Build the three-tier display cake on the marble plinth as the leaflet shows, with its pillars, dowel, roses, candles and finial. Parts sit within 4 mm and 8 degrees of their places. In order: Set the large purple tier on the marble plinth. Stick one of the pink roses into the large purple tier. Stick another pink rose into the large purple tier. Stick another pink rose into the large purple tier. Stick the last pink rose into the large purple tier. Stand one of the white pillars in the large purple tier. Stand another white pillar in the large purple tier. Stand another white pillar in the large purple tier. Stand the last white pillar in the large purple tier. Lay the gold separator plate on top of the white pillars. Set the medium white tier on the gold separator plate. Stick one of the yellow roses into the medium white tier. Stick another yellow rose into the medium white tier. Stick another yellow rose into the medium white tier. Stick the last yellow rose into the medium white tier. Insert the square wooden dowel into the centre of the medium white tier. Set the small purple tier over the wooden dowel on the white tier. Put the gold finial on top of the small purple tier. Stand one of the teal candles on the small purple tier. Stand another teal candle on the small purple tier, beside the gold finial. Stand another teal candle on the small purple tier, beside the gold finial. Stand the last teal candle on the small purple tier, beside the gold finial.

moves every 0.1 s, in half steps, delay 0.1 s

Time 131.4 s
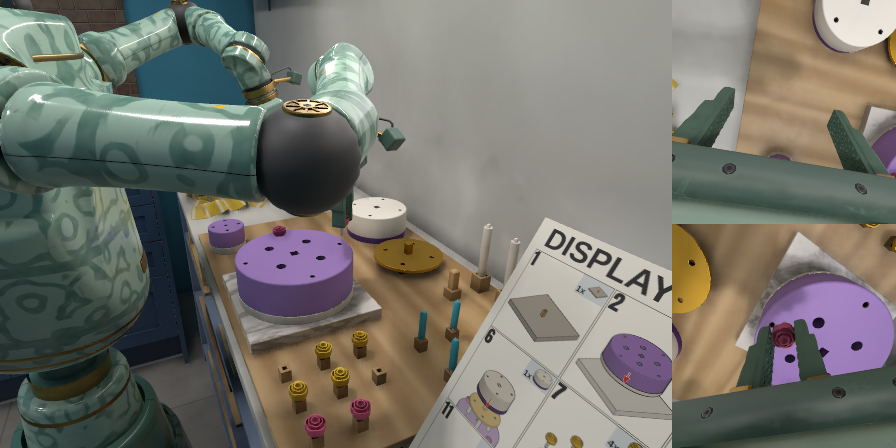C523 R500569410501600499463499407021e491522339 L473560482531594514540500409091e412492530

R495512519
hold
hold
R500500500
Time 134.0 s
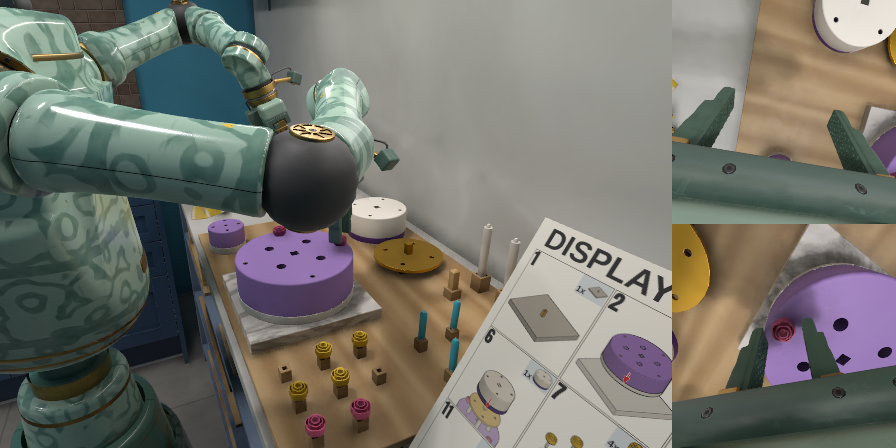C523 R500576413501600499464500407034e491527342 L473560482531594514540500409091e412492530

R506492397e480500405
R507506392
R505514389
R505522389500500502504
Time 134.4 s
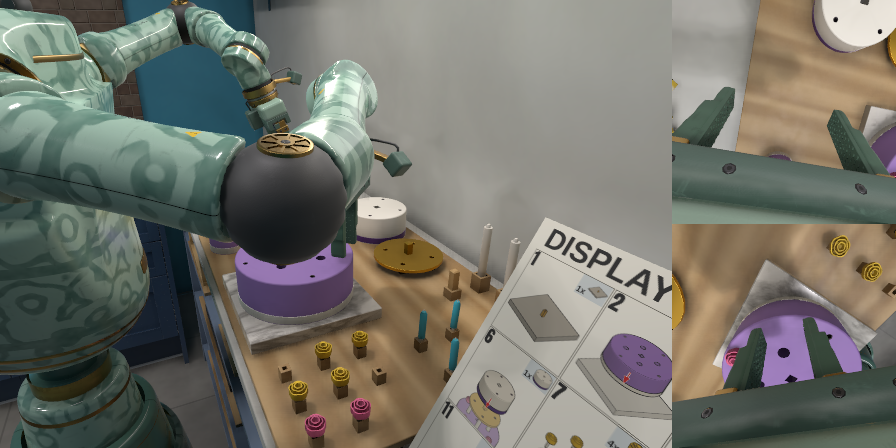C523 R501573392501600500464500407037e487526322 L473560482531594514540500409091e412492530

R505526389
R507530392
R506534394
R506536397
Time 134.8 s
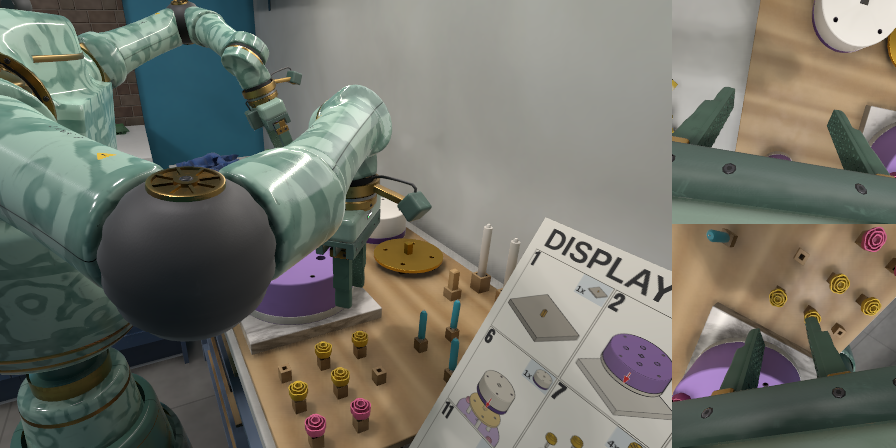C523 R502579369500600500464500407041e476526302 L473560482531594514540500409091e412492530

R505538403
R504538417
R505534434
R504526454
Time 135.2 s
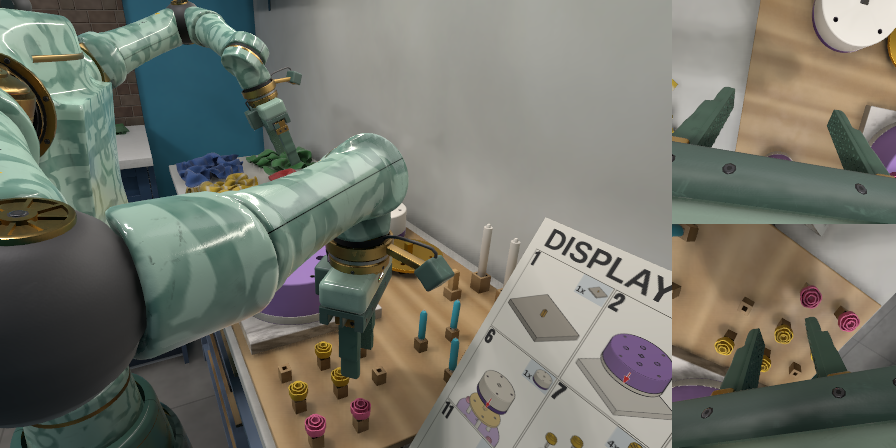C523 R503587348500600500464500407041e464525289 L473560482531594514540500409091e412492530

R501518472
R500510486
hold
R500500500
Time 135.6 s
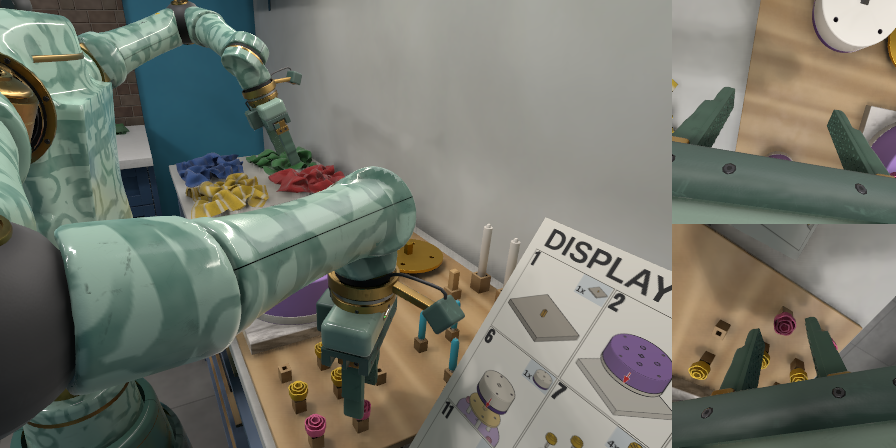C523 R504592341500600499464499407041e460525286 L473560482531594514540500409091e412492530

hold
hold
R498508500
R498516500
R498520500
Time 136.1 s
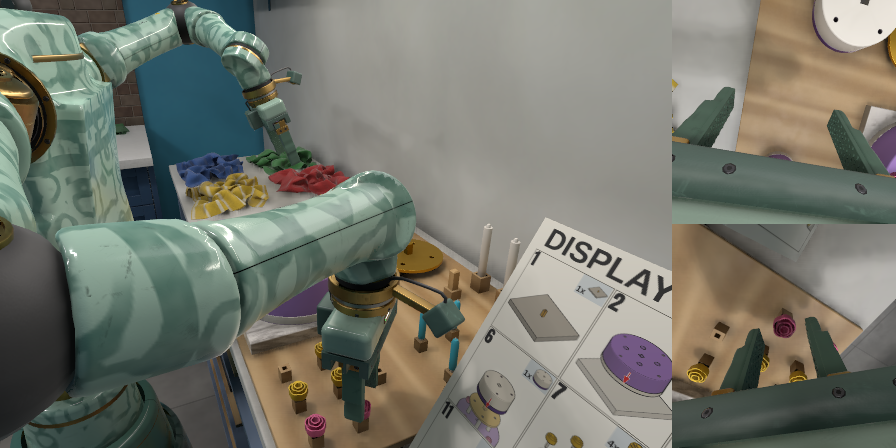C523 R504593341500600499464499407041e460525286 L473560482531594514540500409091e412492530

R498518500
R498514500
R500510500
hold
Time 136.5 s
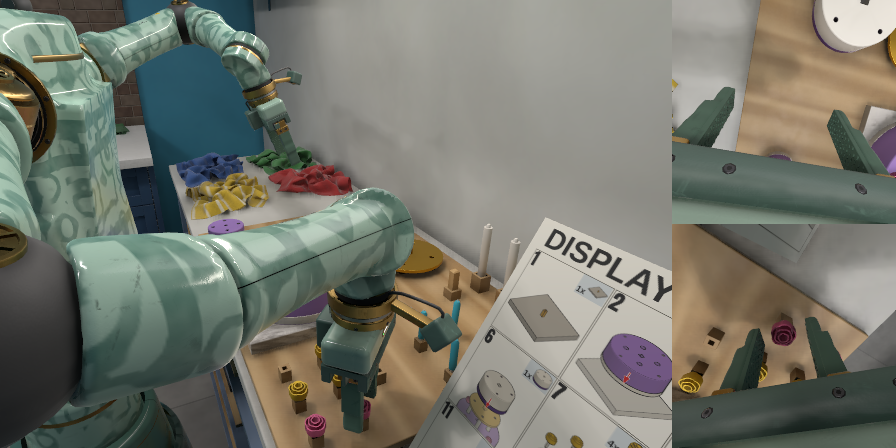C523 R504597341500600499464499407041e460526286 L473560482531594514540500409091e412492530

hold
R498500502500500500460
hold
hold
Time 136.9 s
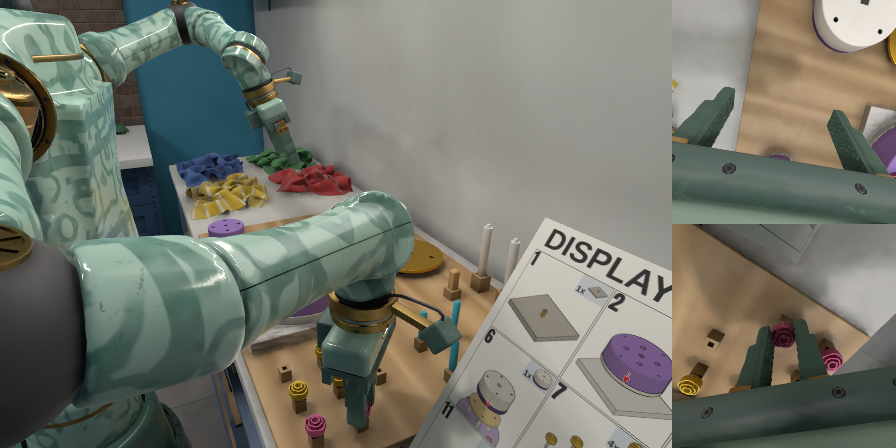C523 R504597341500600499464499407021e460526287 L473560482531594514540500409091e412492530

hold
R498498500
R498488500
R500478500
R500462500
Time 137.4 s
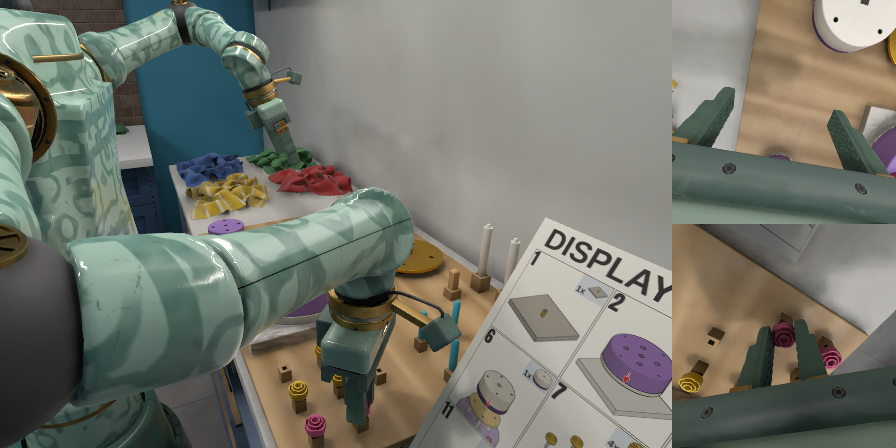C523 R504596341500600499464499407021e460526286 L473560482531594514540500409091e412492530

R497450504
R481446525
R463448548
R450452566
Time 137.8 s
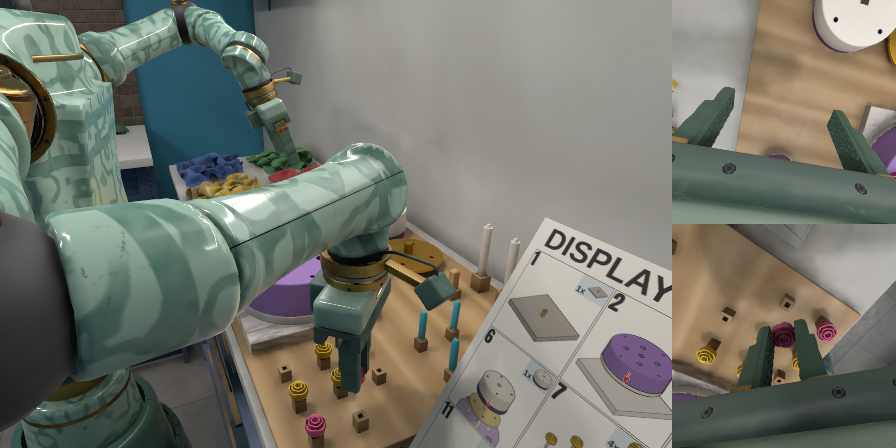C523 R501586345500600499464499407021e460524286 L473560482531594514540500409091e412492530

R444452578
R441456581
R439460583
R439466585
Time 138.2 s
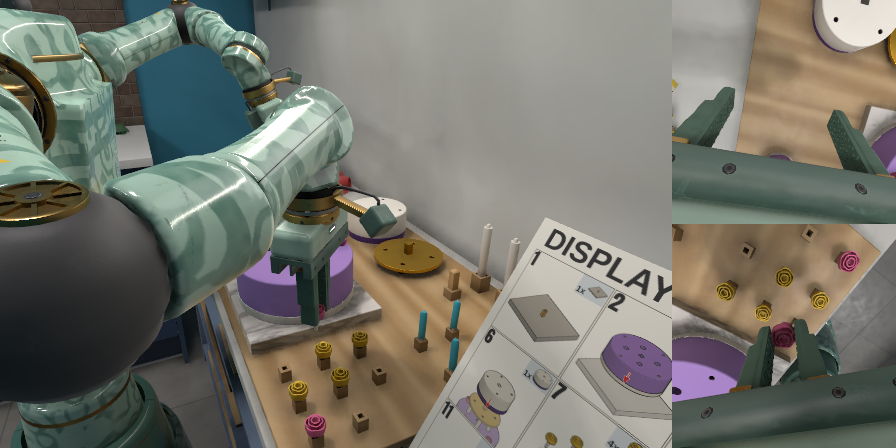C523 R489576361501600499464499407021e467524292 L473560482531594514540500409091e412492530

R437468584
R436474586
R436480586500500500500
R439488583
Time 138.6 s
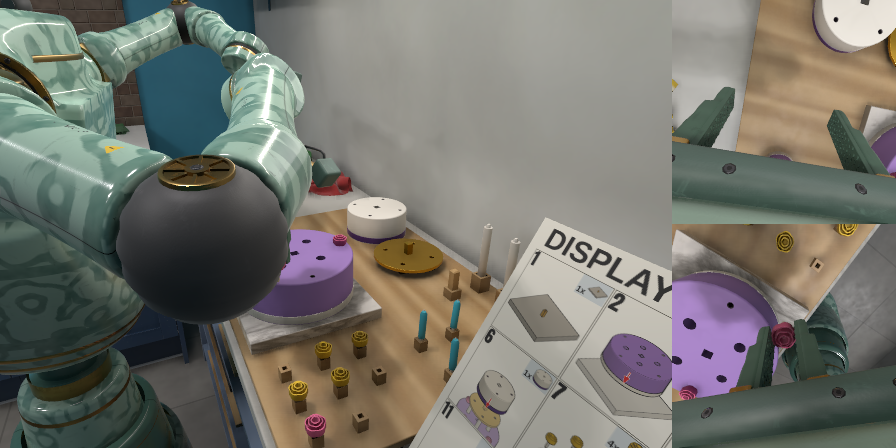C523 R476570379501600499463499407021e479525306 L473560482531594514540500409091e412492530

R442494577e541518601
R452504565e527522588
R463512548e515520566
R476512530e507516542
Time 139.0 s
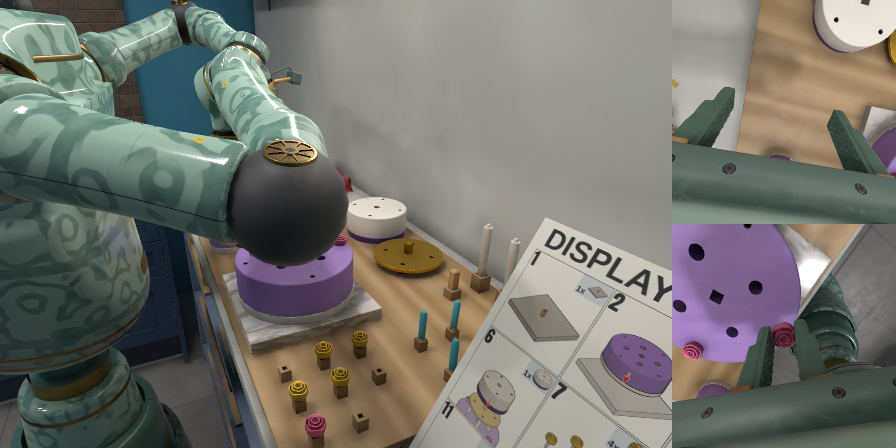C523 R465569395501600499463499407021e488528327 L473560482531594514540500409091e412492530

R487510516
R495506507
R498502502
hold
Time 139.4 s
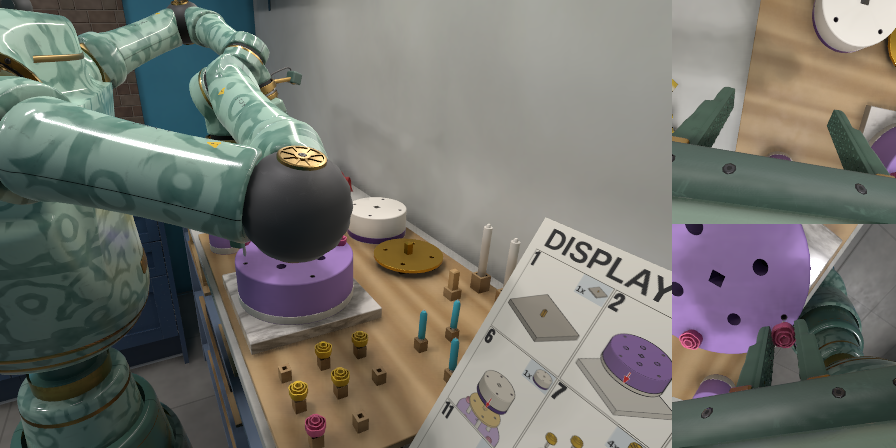C523 R463571398501600499463500407021e490531334 L473560482531594514540500409091e412492530

hold
R498504500
R500510500
R500512500
R500512500
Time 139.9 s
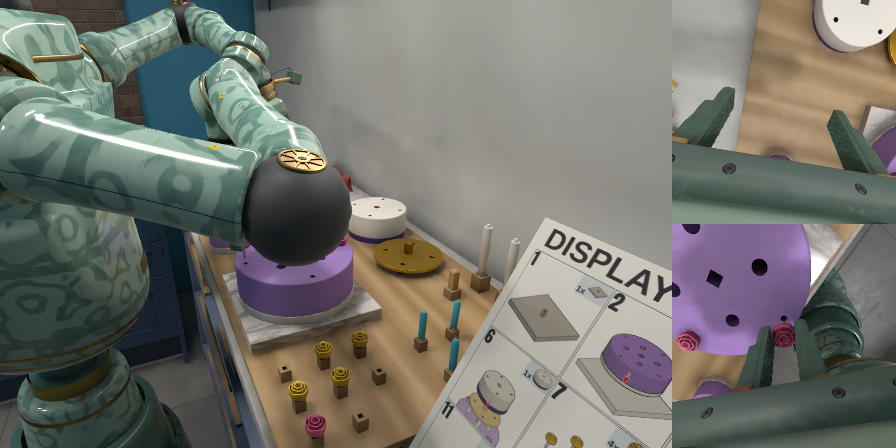C523 R463573398501600499463500407021e489531333 L473560482531594514540500409091e412492530

R498514498
R498518498
R500526500
R500530500
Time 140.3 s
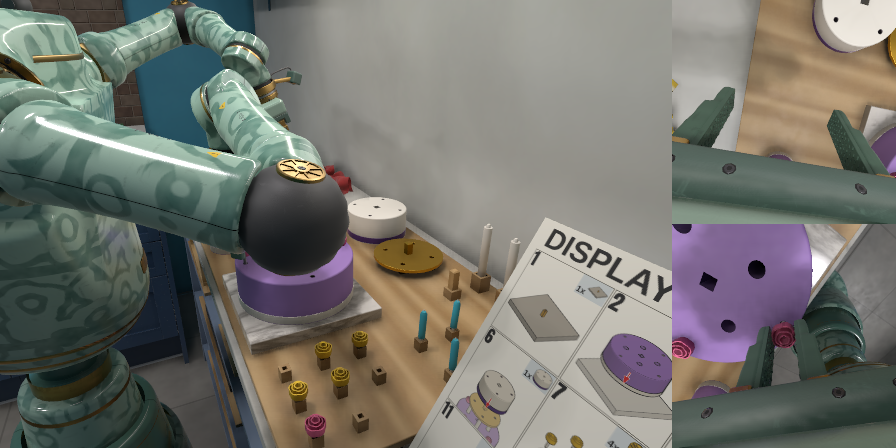C523 R463576398501600499463500407021e489533333 L473560482531594514540500409091e412492530

R500520500
hold
hold
hold
R500502500500500500513
